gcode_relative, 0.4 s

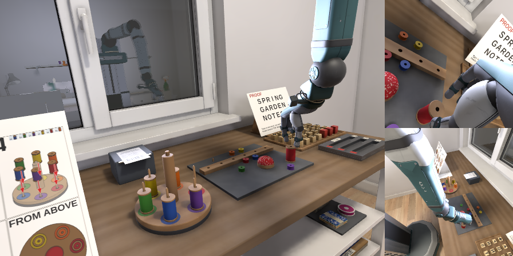R 563 -133 77, 0 0 -100, 96 -28 0, 23, tips 15 20 124, 15 73 126, 7 43 74. Base. Camera 97 427 323, 87 -42 -26, -45 -89 -9

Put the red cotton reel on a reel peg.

G91 G1 X0.0 Y0.1 Z-20.6 A0.0 B0.0 C0.0 S23.0
